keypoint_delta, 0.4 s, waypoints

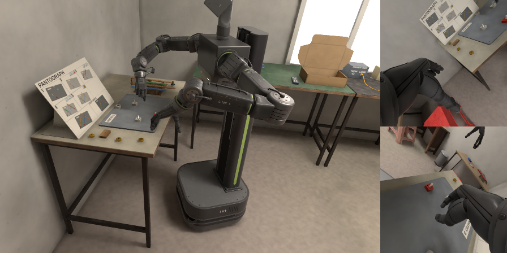R -225 614 1284, 1 100 0, 23 0 -97, 10, tips 12 24 104, 13 55 105, 5 37 62, -8 34 55, -18 33 50. L -59 505 806, 0 100 0, 97 0 -24, 81, tips 13 10 103, 18 -89 104, 3 -90 105, -11 -90 102, -24 -88 86. Base. Camera 699, 3 52 85, 100 -6 0

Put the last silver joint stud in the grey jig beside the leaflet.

R391500620516500504480500497t500500500i500500500m500500500r500500500l500500500 L500500500500500500500500500 B500500500
